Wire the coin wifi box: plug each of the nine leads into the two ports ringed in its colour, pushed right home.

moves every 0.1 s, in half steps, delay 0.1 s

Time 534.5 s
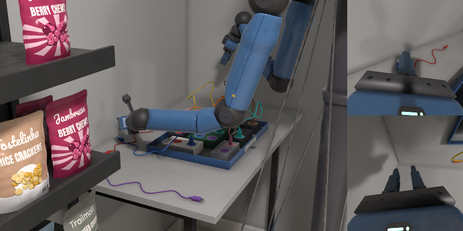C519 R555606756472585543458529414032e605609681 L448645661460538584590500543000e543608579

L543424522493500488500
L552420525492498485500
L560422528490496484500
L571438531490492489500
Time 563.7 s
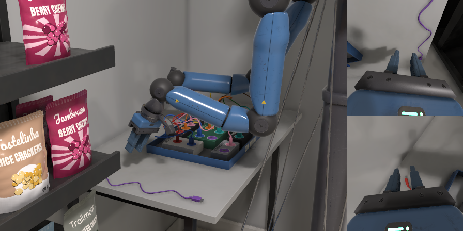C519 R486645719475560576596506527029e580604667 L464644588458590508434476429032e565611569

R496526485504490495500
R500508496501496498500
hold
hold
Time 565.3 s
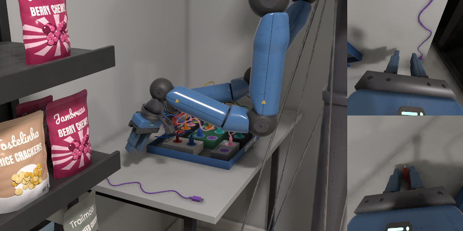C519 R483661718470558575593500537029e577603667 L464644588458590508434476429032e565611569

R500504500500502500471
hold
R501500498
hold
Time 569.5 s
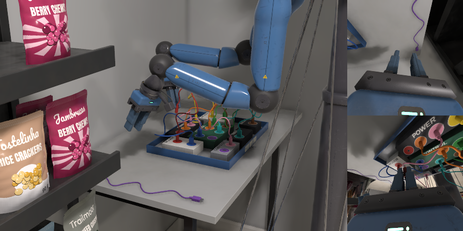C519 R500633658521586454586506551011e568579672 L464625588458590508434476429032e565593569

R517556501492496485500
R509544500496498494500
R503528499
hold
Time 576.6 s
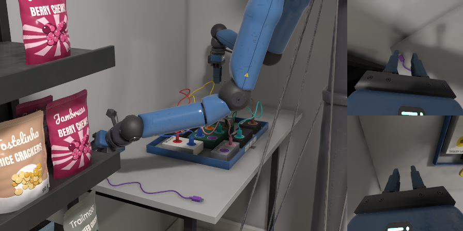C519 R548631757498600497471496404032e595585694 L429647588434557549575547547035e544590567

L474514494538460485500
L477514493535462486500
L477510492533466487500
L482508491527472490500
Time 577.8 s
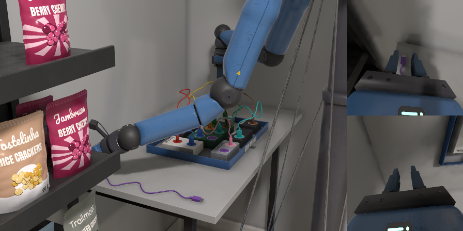C519 R553631759500600500462500407032e596586694 L419652586422550537543500590035e538588567

L494530504500498500500
L494534504
L496530503500498500500
L500522500
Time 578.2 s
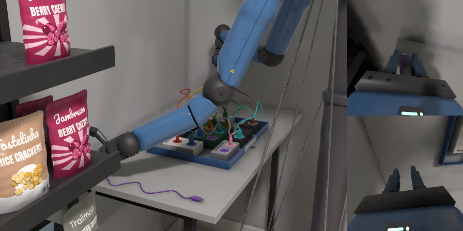C519 R553631759500600500462500407032e596586694 L418659586421550536542500591035e532587568

L501514498
L501508498
L500504500
hold
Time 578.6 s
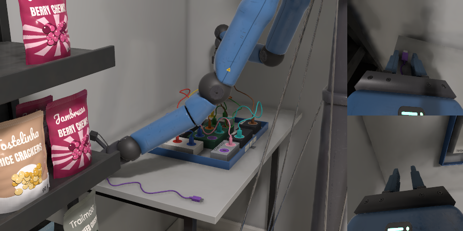C519 R553631759500600500462500407032e596586694 L418661586421550536541500591035e529585567

hold
L500504500500500500465
hold
hold
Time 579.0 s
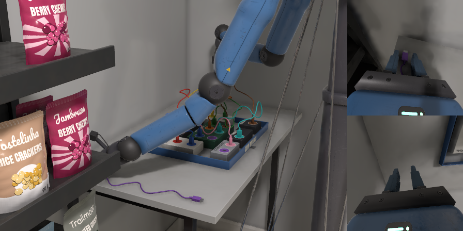C519 R553631759500600500462500407032e596586694 L418661586421549536541500591035e529585567

hold
hold
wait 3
L500492500
L503480504496504505500
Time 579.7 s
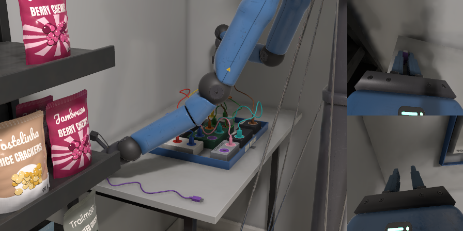C519 R553631759500600500462500407032e596586694 L418661586421549536542500591016e529585567

L517460517489518515500
L535446530482530525500
L547440537477536531500
L551442542473540534500
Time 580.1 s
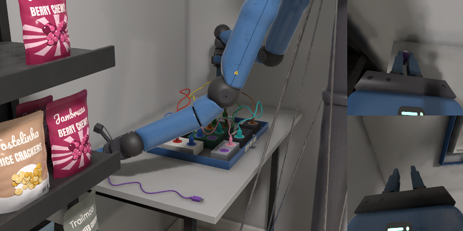C519 R552632759500600500462500407032e596586694 L420656589421546540549509587016e538589568

L553444543471542533500
L554446541469540532500
L554448541469540532500
L555448543470540535500
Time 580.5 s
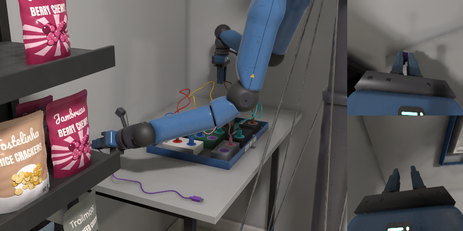C519 R553631759500600500462500407032e596586694 L433642599426537556567544560016e552592568

L555450543470540535500
L557452542470538535500
L556452542472538536500
L556454542472538536500
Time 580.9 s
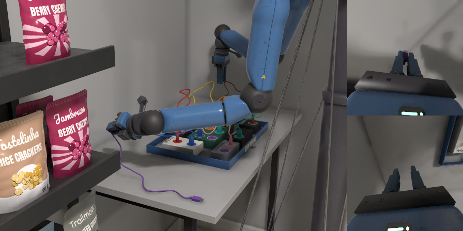C519 R553631759500600500462500407032e596586694 L446630608435534569564572525016e562593569

L555454543474538536500
L556456542476540537500
L555458539476540537500
L555458539476538537500
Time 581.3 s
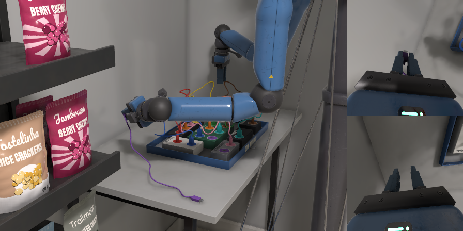C519 R553631759500600500462500407032e596586694 L458620618448532579544590492016e568593569

L555458539478538538500
L555462537478540538500
L555464537479540539500
L555466534479540539500
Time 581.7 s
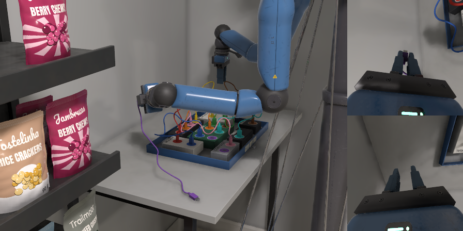C519 R553631759500600500462500407032e596586694 L471611626463535586509594466016e572592568

L558468532479540539500
L559470530481540540500
L561474526484540539500
L563478525484540539500
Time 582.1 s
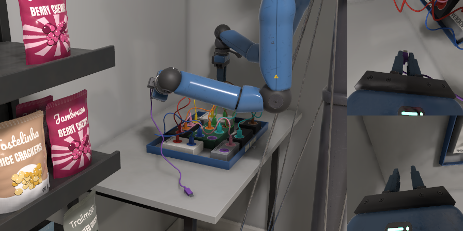C519 R553631759500600500462500407032e596586694 L484604634479540589469584455016e574592567

L565480522484540539500
L567484518484542539500
L567490516484542539500
L567496514485542537500
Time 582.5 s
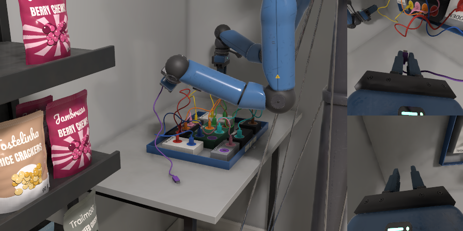C519 R553631759500600500462500407032e596586694 L498600638494547588432563462016e577592566

L566502511485544537500
L565512508485544537500
L564532506484544534500
L562550505481546531500
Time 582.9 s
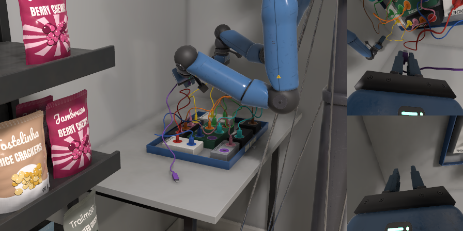C519 R553631759500600500462500407032e596586694 L511600641505556583410539480016e579591563

L556574502478548527500
L548594501476546527500
L539602496476546527500
L535606492476546527500
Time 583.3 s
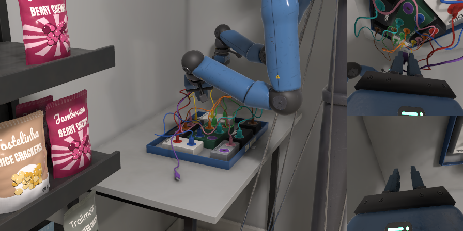C519 R553631759500600500462500407032e596586694 L526617642519572566402513514016e579591559

L529602489477540525500
L523592489480534519500
L512572493489520510500
L504550497496508505500
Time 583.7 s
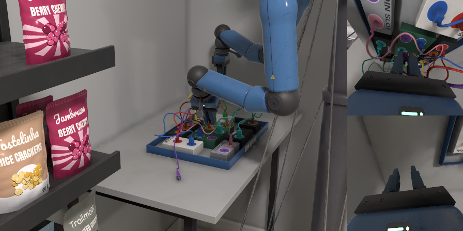C519 R553631759500600500462500407032e596586694 L532640640523586546410501543016e577591558

L501526498
hold
hold
hold
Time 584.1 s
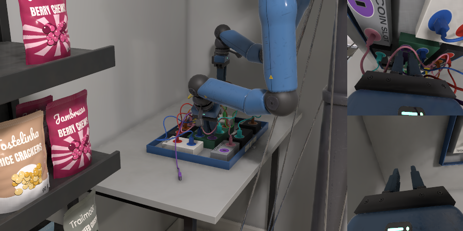C519 R553631759500600500462500407032e596586694 L533647639523587543412500547016e576591558

hold
hold
L498506499
L497510501
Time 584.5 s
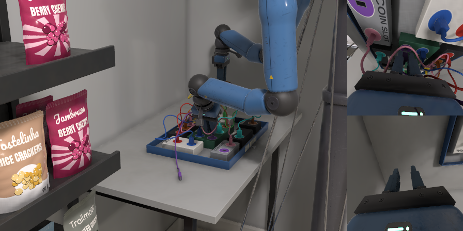C519 R553631759500600500462500407032e596586694 L533647639523587543412500547016e576591558

L497512501
L500510500
L501512498
L499514497
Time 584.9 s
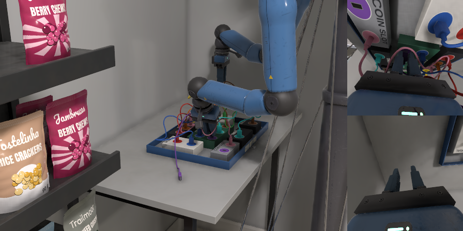C519 R553631759500600500462500407032e596586694 L533649640523587544412500547016e576591558

L498512499497500501500
hold
hold
L498516499
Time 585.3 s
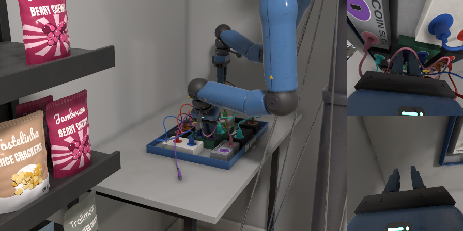C519 R553631759500600500462500407032e596586694 L533650640523587544412500547016e576591558

L499522497
L499520497
L499522497495500502500
hold
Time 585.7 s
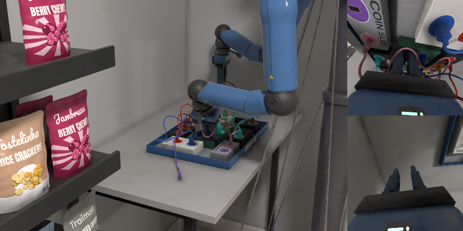C519 R553631759499600500462500407032e596586694 L533651640523586545412499547016e576591558

L499520497
L498512499
L498506499497498501500
L498500499
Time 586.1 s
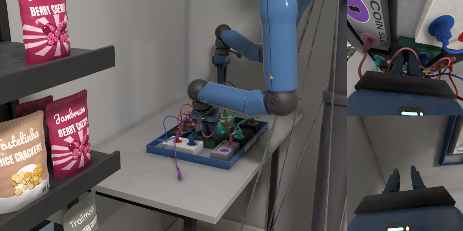C519 R553632759500600500462500407032e596586694 L533651640523587544412500547016e576592558

L498498499
hold
hold
L498500499500500500500
L500502500500500500514
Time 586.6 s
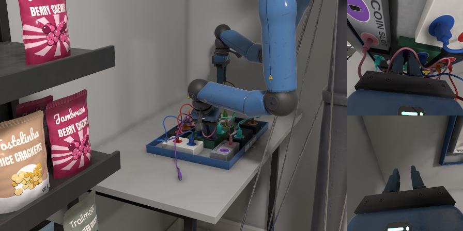C519 R553631760500600500462500407032e596586694 L533651640523587543411500547016e576591558

hold
hold
hold
R498498499 L499498497
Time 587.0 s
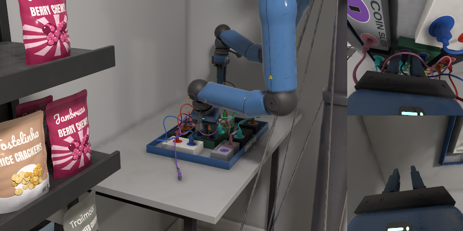C519 R553631759500600500462500407032e596586694 L533651640523587544411500546029e576591558

R483484494503496504500 L497482492494500504500
R463468489508492506500 L492464485489500506500
R446452483513488510500 L482448476482498509500
R433442477516484512500 L468436469476494513500
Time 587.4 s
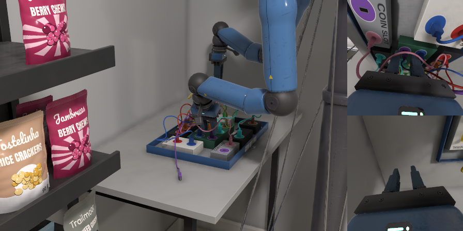C519 R549628758497600503465502406032e595586693 L532647638521590540411500547030e576591558

R431440477516484512500 L442432459484484510500
R435444478515484511500 L417434455497474505500
R449454482513486510500 L410438451500462504500
R462466487509490509500 L413434450499456506497
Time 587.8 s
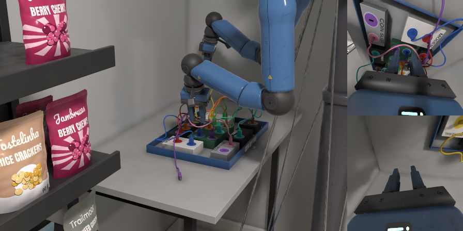C519 R532614753486598515477512403032e592586690 L517630628508594532405497532030e575592561

R481484493 L435416459502464510500
L456400462503472512500
R500500500 L447408448501466516500
L423430428500454520506
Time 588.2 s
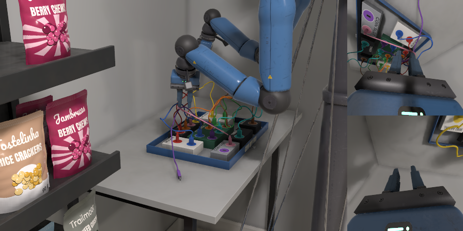C519 R530611752483597517480514403032e591585689 L507614619497594534400494507021e573592565

L494502495501500498500 B500500500
L507516494501500494496
L504508500500500500500
hold
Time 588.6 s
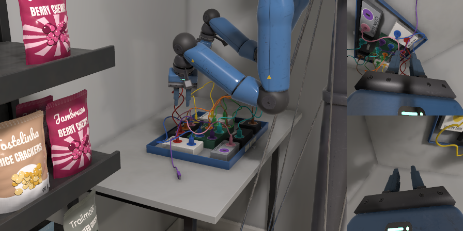C519 R528611751483597518480514403032e591585690 L505613617496594535400495503028e572592565

hold
hold
hold
hold
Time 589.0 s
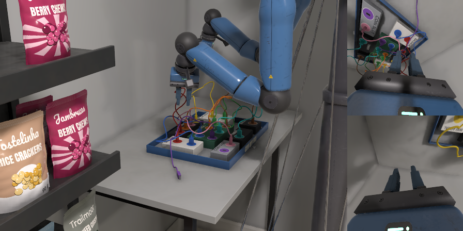C519 R530611752483597517480514403032e591585690 L506613618495594534400494503023e573592565

hold
R504498502 L500496496500500500512
R526500521500506500500 L495480487500494504500
R549500541500514500500 L487466476499486506500
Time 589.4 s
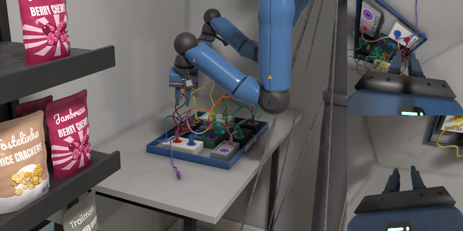C519 R530610753483597518479514403032e591585690 L505612617495594534400493503023e573592565

R565500550500520500500 L474478457496472503500
R568498552500520500500 L460502439492460498500
R558498545500518500500 L455528435487456494500
R544498534502514501500 L455548437485454491500
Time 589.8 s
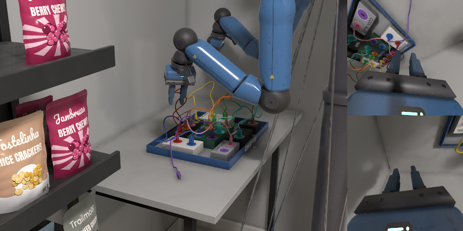C519 R544610764486597519466513407032e595586692 L499610606486595528403492479033e573592566

R522500519 L456558439485452491500
R506500505500502500500 L457558440485452491500
L461554442485456491500
L467550447486462491500
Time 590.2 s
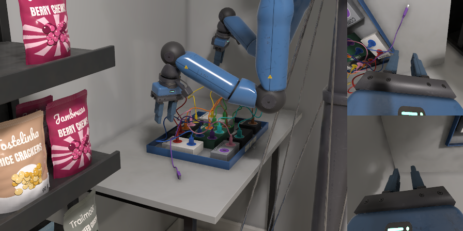C519 R549611767486597520461513409032e597586694 L489622593487598512416495447035e570593568

L473540459487468494500
L481528469491476496500
L490514484495488497500
hold
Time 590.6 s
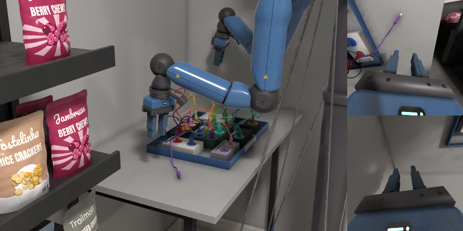C519 R548610767486597520461514409032e597586694 L484630584490599502429494430035e565593569

hold
hold
hold
B499501500
B493504500
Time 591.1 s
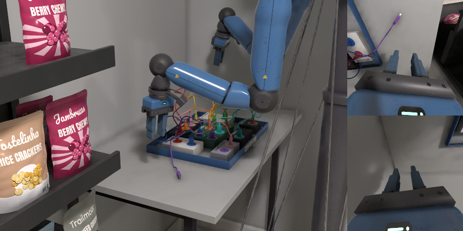C519 R549610767486597520461514409032e597586694 L483630584490599501429494430035e565593569

B483511500
B472518500
B467523500
B467522501
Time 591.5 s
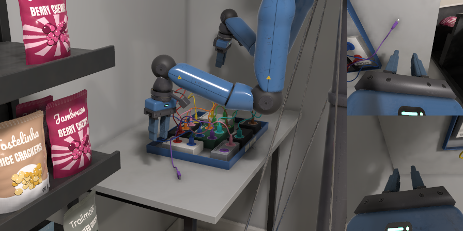C519 R552612761486597520461513409032e601586687 L487630579490600501429494430035e569593562

B473518501
B483511500
hold
hold
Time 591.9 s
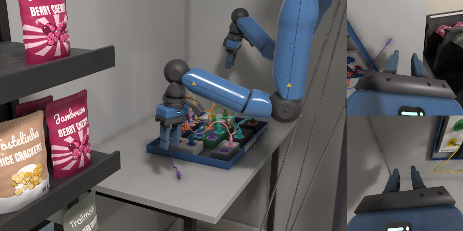C519 R560609745486597521461514409032e608586673 L495630562490599502429494430035e576593549

hold
hold
hold
hold
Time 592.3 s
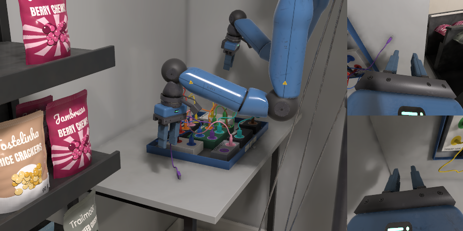C519 R558612749486597520461513409032e607586674 L493630566490600501429494430035e575593550

hold
hold
hold
hold
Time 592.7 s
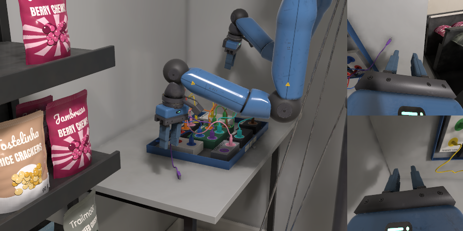C519 R559610746486597521461514409032e607586674 L494630564490599502429494430035e576593549

L478508501488506492500
L454516498476514484500
L434522500466520478500
L421524503459522474500
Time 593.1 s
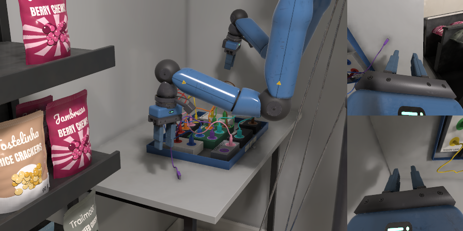C519 R559610747486597520461514409032e607586674 L489632565496600493425492434035e567592551

L422518505458522471500
L431512505458522471500
L443502504462522473500
L454490503464520472500
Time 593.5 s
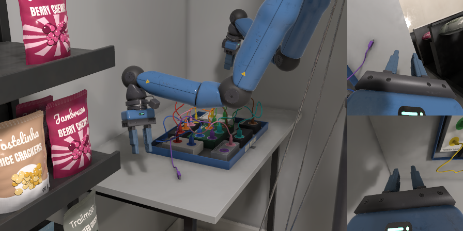C519 R559611747486597520461514409032e607586674 L474636565511593465415491449035e540585562

L467484500470516475500
L478484501476512480500
L487488500484508486500
hold
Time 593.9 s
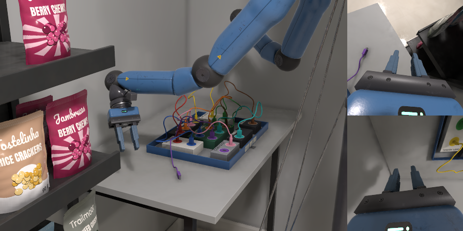C519 R559610747486597520461514409032e607586674 L464634566523576439407498464035e523572572

hold
hold
hold
hold
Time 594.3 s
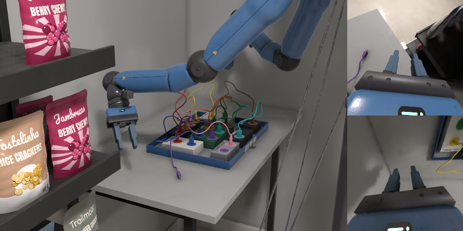C519 R559611747486597520461514409032e607586674 L463633566524573436406500465035e521570573

hold
L501500498
hold
hold
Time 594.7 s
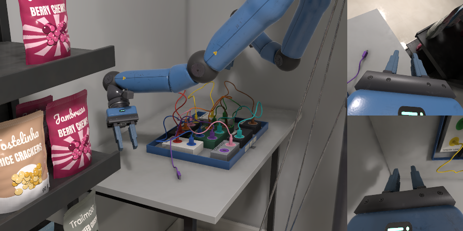C519 R559611747486597520461514409032e607586674 L463633566524573436406500465035e521570573

hold
L521512508495504497500
L546526515490508493500
L569536523484514492500
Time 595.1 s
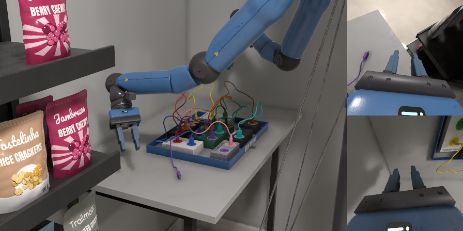C519 R559610747486597520461514409032e607586674 L467635567523571434406501467035e522571573

L581540529479518492500
L585540544479522497500
L582538556481524502500
L579540553480524500500
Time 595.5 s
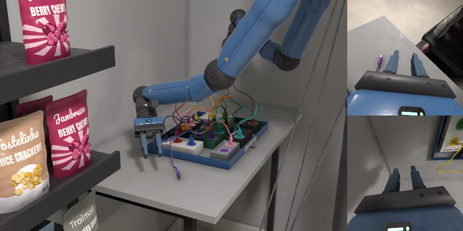C519 R559610747486597520461514409032e607586674 L484644575515560421402500482035e534577578

L576542545482520496500
L562534533486514498500
L544524523490510498500
L524512511495504497500
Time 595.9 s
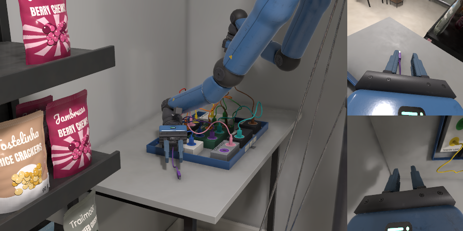C519 R559611747486597520461514409032e607586674 L499652584503549413400499496035e541577586

hold
L500500500
hold
hold
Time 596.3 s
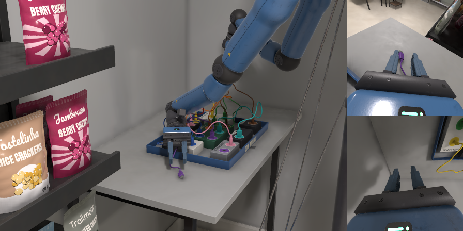C519 R559610747486597520461514409032e607586674 L501653585503547412400500497035e541575590

hold
hold
hold
hold
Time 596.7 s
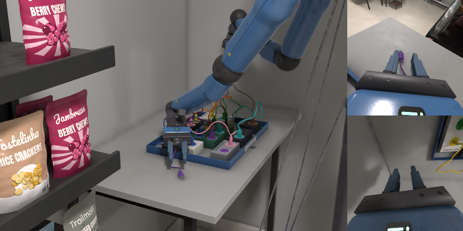C519 R559611747486597520461514409032e607586674 L501653585503547412400500497035e541575589

L503504495508494493500
L504508491515486487500
L504512486519482483500
L506516487520482481500
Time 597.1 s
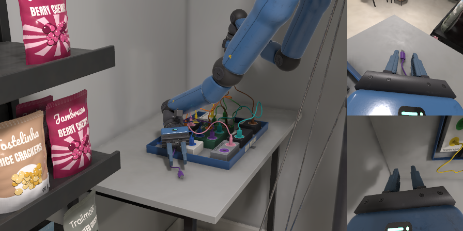C519 R559611747486597520461514409032e607586674 L502654584512553416401508490035e541577587

L506518487521480479500
L506518487523480480500
L503516493515488487500
L502514496504494495500
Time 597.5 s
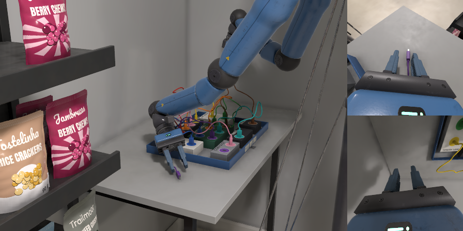C519 R559611747486597520461514409032e607586674 L503658581532562429405525479035e537577581

L500508500
L502506501
hold
hold
